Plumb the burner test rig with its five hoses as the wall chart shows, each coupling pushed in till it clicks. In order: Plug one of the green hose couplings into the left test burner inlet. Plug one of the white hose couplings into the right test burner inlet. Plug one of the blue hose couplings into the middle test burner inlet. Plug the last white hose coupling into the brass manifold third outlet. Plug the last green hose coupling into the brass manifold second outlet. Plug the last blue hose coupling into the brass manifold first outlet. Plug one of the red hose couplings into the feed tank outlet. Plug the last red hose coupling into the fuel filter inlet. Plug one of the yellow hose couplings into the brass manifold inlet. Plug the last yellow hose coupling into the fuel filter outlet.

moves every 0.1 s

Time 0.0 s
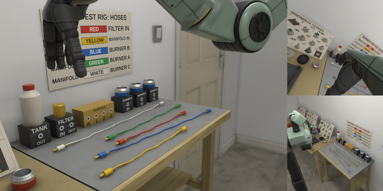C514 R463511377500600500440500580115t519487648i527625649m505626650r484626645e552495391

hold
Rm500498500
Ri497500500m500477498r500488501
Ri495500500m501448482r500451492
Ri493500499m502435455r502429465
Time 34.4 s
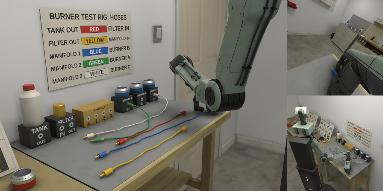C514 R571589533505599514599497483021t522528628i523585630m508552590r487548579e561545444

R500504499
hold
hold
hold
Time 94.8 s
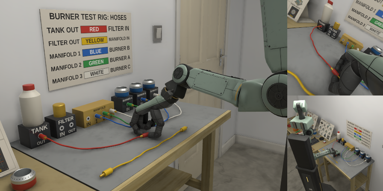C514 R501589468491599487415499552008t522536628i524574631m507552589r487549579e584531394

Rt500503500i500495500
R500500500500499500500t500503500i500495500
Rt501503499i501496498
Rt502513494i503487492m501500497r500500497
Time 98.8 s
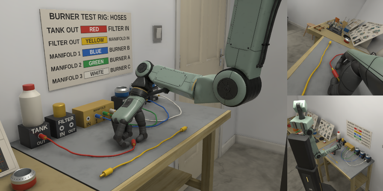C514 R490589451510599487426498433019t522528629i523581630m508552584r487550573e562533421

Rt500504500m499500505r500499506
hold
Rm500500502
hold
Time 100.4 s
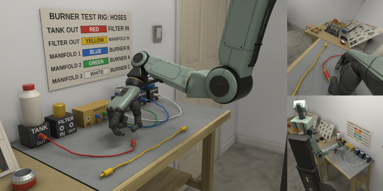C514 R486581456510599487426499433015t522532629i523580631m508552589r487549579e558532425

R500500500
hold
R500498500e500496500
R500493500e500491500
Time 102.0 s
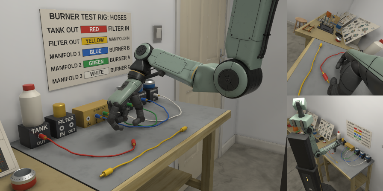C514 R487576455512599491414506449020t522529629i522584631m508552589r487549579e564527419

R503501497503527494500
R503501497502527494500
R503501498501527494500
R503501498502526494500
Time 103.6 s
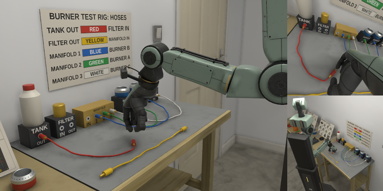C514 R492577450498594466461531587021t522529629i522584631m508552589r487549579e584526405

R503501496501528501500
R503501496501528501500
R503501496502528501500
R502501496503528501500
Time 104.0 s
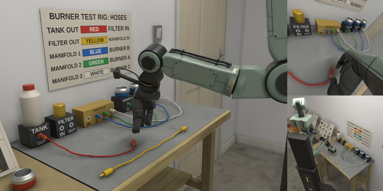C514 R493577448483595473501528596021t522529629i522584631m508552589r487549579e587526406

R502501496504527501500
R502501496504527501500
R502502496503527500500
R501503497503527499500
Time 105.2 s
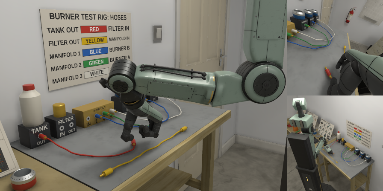C514 R494582447477597510575511566021t522529629i522584631m508552589r487549579e573528412

hold
R499500500
hold
hold
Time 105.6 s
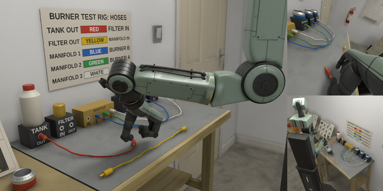C514 R494582447477597511575510566021t522529629i522584631m508552589r487549579e572528412

R497501504501500498500
R494503508501500495500
R492509510501500492500
R491514510502500491500
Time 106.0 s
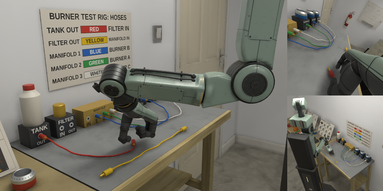C514 R492585450486598512575503566021t522529629i522584631m508552589r487549579e566528413

R494514506501500494500
R499511501500500497500
R501507499500500498500
R501503499
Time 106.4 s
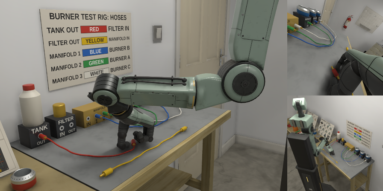C514 R491589451491599513576498566021t522529629i522584631m508552589r487549579e561527413

R500501500
hold
hold
hold
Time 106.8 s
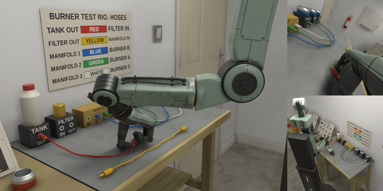C514 R491589451491599513575498566021t522529629i522584631m508552589r487549579e561527413

Rt500502500i500498500
Rt500505500i501495500
R500500500500501500500i501495500
Ri501495500
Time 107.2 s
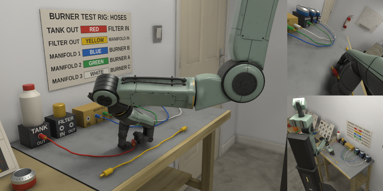C514 R491589451491599513576498565014t522533629i523580631m508552589r487549579e561527413

Ri500495500
R500500500500501500500t500501500i500495500
Rt500502500i500495500
Rt500503500i501494500
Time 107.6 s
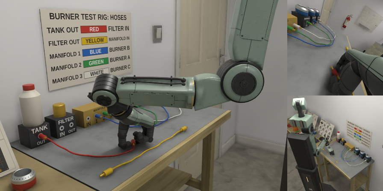C514 R491589451491599513577498564009t522535629i524575631m508552589r487549579e560527413

R500500500500501500500t500504500i501494500
Rt500499500i500499499
Rt501508496i501492495m500500498r500500499
Rt502517491i503484490m500500496r500500496
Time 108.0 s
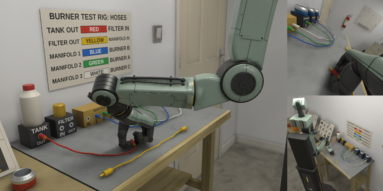C514 R491589451492599513577498564003t523538627i525569629m508552588r487549579e560527413

R500500500500501500500t503525487i505478486
R500499500t503521490i504482489m500500496r500500496
R500493500500500503500t503522489i505479488m500500496r500500497
R499485500501500508500t503523489i505478487r500500497
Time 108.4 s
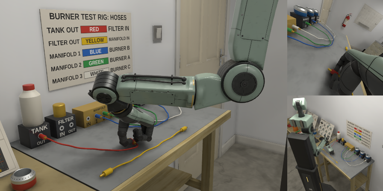C514 R491587451488598513578501563000t523541627i525568630m508552583r487549574e561527413

R492475501500500513500t503523488i505477486m500500496r500501497
R482469501498499516500t503523487i505478485m500500496r500501497
R466474503495497513500
R452485504491495508500i505478484m500500497r500501497
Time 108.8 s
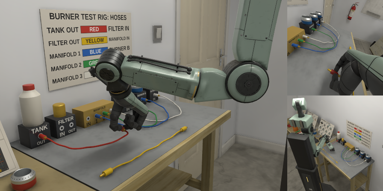C514 R479576452468595507574520564000t522541628i525567631m508553579r487550570e563527413

R444495505490494504500
R443502505490493502500m500501498r500501498
R446507507491493501500
R451509509492493499500
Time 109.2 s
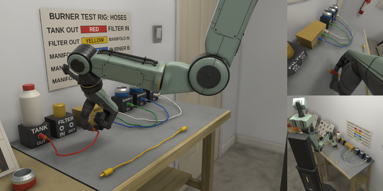C514 R454577454467594490567531568000t522542628i525567631m508553576r487551568e542524418

R458509512494495499500
R464509514496497500500
R473508514
R481505512
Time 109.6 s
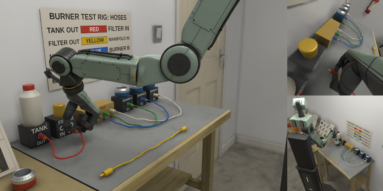C514 R440581459468593483564534569000t522542628i525567631m508553576r487551568e526517423

R488503509
R491502507500500500500
R494502505
R496501503
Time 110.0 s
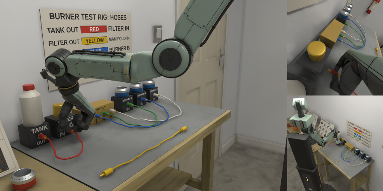C514 R436582462468593483564534569000t522542628i525567631m508553576r487551568e520513425

R499501501
hold
hold
R498500501501499501500
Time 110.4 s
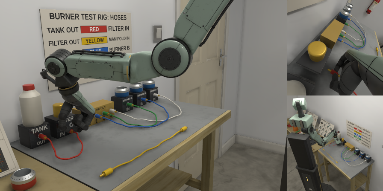C514 R436582462468593484564534569000t522542628i525567631m508553576r487551568e520513426

R496500502501498502500
R494500503501497502500
R492499505502497501500
R492499506
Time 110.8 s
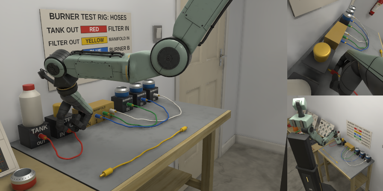C514 R433582464467593484560534572000t522542628i525567631m508553576r487551568e519513426

R493499505
R495500504500500501500
R496500503
hold
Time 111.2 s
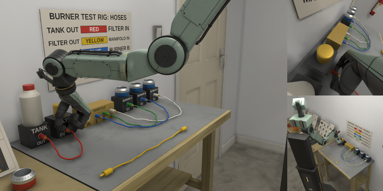C514 R431582465466593484560534572000t521542628i525567631m508553576r487551568e518512427

hold
hold
R497499502500501500500
R496499503500503499500
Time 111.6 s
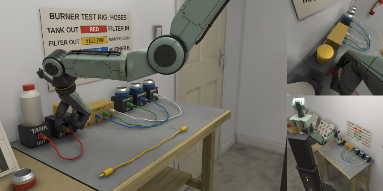C514 R431582466466593485561534572000t521542628i525567631m508553576r487551568e517511427

R494499504499504499500
R493498504499504499500t506523487i505477483m500501499r500501499
R493498504499503499500
R492498505499502500500
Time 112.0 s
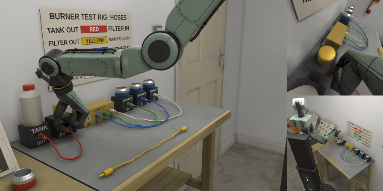C514 R430582466468593485565534568000t520542628i525567631m508554576r487552567e514509428

R492498506
R491499507
R490499507
R492499505500501500500t506523486i505477484
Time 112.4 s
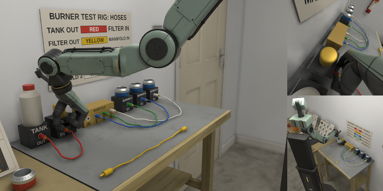C514 R429582467467593485566534567000t519542628i525568631m508554575r487552567e512507429

hold
hold
R496499502t506520489i505480487
R499499500t503509496i502491495
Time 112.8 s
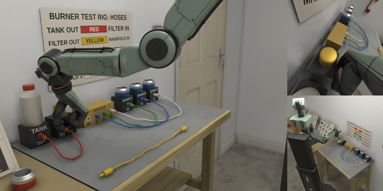C514 R429582467467593486566534567000t519542628i524568631m508554575r487552567e512508429

R500499500t500499500i500499500
R500498500i500501500
R505493498t500499500
R512488496t500499499i500501499
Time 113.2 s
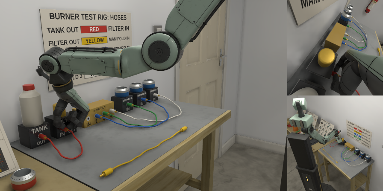C514 R431580467467593485566534567002t519541628i524569631m508554575r487552567e514509428

R524485495501502500500t500498500i500501499
R534483496501504500500t501494500i499507499m500499505r500498504
R543486497502506501500t502491501i499510500m500499507r500498506
R550491500503509501500t503489501i499512500m500500507r500499506
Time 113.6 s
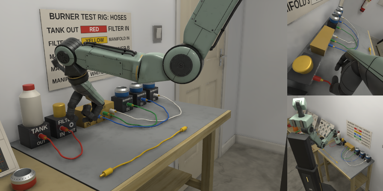C514 R446573465464593491570533563012t520534628i523577630m508553581r487550572e528517425

R554497502504512501500t502491502i499509500m500500507r500499507
R555500504504513501500t501496501m500499506r500499506
R555502504505514501500m500499505r500498505
R555503504505514500500t501501499m500499503r500499503
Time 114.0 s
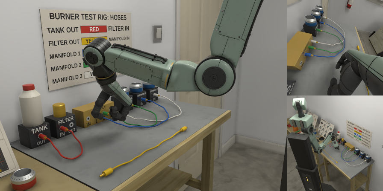C514 R470573467462592504581531550021t521528629i523584630m508553588r487549579e548525420

R555504505504513499500m500500502
R554504505504513499500
R554504505504513498500
R554505505503513498500
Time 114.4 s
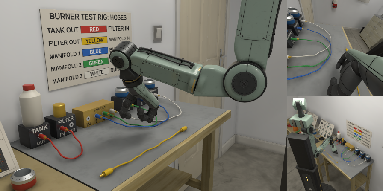C514 R494574470465592516589528535021t522528628i523584630m508553589r487548580e565527414

R554505505502513497500
R554505505502513497500
R553506504502512496500
R553507504501512495500
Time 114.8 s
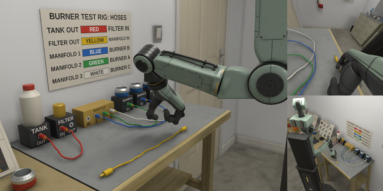C514 R519577472472593524595524518021t522528628i523584630m508553589r487548580e579527408

R549509505501512494500
R541510504502510492500
R529510503502507492500
R515509502501504492500
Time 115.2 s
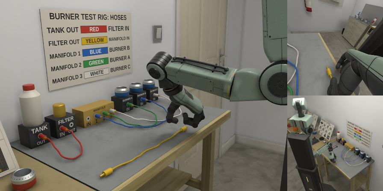C514 R535581474485595529599514506021t522528628i523584630m508553589r487548580e584526403

R505506500
R501503500500500497500
hold
hold
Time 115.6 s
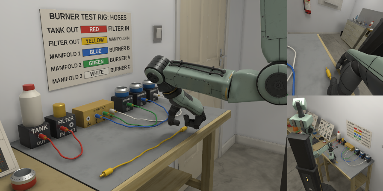C514 R536582474489595529599510505021t522528628i523584630m508553589r487548580e583527404

R500500501
R499501505500500499500t500498500i500502500
R499503510500500497500
R499508513498500495500
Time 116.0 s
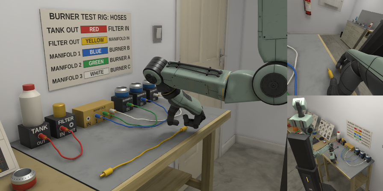C514 R536583477492596529600507505023t522527628i523586630m508553589r487548580e581527405

R499513513496500493500
R499513508497500494500
R500510502497500496500
R500507499498500497500
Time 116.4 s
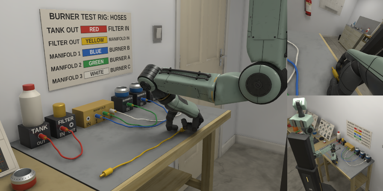C514 R536589480500597523600499505023t522527628i523586630m508553589r487548580e575528409

R500504500
hold
R500500500
hold
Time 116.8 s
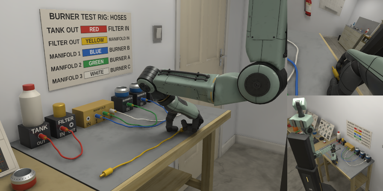C514 R536589480500597523600498505023t522527628i523586630m508553589r487548580e574528410

hold
Rt500503500i500497500
Rt500505500i500495500
R500500500500501500500
Ri501495500
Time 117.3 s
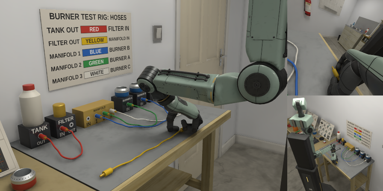C514 R536589480500597523600499504017t523531628i523581630m508553589r487548580e574528410

Rt500502500i501495500
R500500500499501500500i501495500
Rt499502500i500495500
R500500500500501500500t499503500i500495500
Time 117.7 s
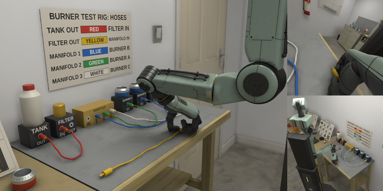C514 R536589480501597523600499503012t522533628i524576631m508553589r487548580e573528410

Rt500504500i500495500
Rt500499500i500495500
Rt501503499i501496498
R500500500500501500500t501513494i502488493m500500497r500500497
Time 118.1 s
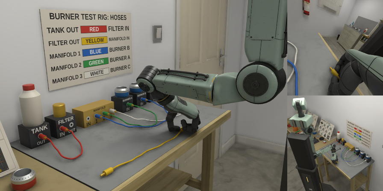C514 R536589480501597523600499502007t522535628i524571630m508553589r487548580e573528410

Rt503523489i504482488m500500496r500500496
R500499500t503523488i504481488
R500492500502500502500t503523489i504480488m500500496r500500496
R498484500505500505500m500500496
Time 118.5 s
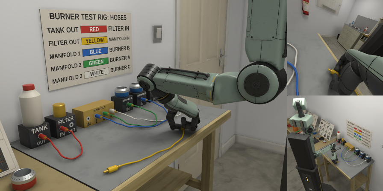C514 R536587480499597525600501502000t522541627i525568629m508553584r487548574e574528410

R488477500508497507500t503523488i504478487m500500496r500500497
R476472502510493508500i504478485m500500496r500501497
R462477503507489504500
R451486505504486500500m500500496r500501497
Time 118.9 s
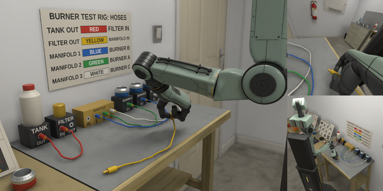C514 R523576481487593535599508515000t522542628i525568630m508553580r487549571e575528409

R445492506503485497500
R445495505501485495500i504478484m500501497r500501497
R446497505501484494500
R448498505501484494500
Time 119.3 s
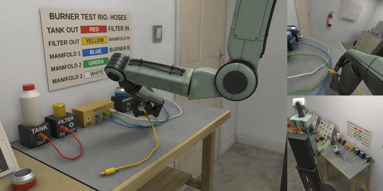C514 R501575484487593534594500535000t522542628i525568630m508554576r487550568e560527416

R448499505501485493500r500501499
R447500505501485492500
R448501505501485491500
R451503505501486491500
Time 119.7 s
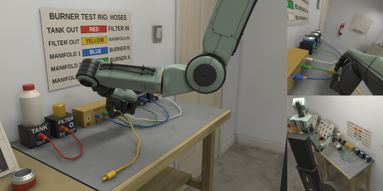C514 R475575486493594533581486557000t522542628i525568630m508554576r487551567e542523421

R457503504502488492500
R463502503502489493500
R470501502501491494500
R477501503501494496500
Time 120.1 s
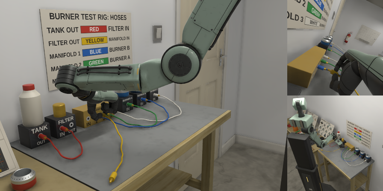C514 R460576487499594535569476568000t522542628i525568630m508554576r487551567e526517423

R483501502501496497500
R488501501501496498500
R493501500
R496500500501499500500
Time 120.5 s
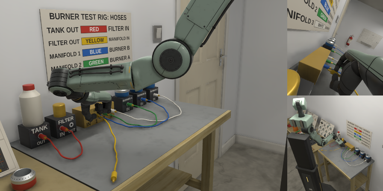C514 R455576488500593536566473570000t522542628i525568630m508554576r487551567e520514424

R498500500500499500500
hold
hold
hold
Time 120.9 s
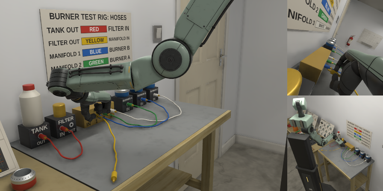C514 R455576488500593536565473571000t522542628i525568630m508554576r487551567e520514424

R500504500e500504500
R500511500e500511500
R500514500e500515500
R500511500e500512500
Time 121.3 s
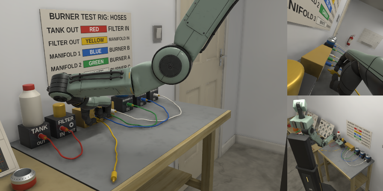C514 R455581488500593536565473571000t522542628i525568630m508554576r487551567e520517424

hold
hold
hold
R498500501500499500500
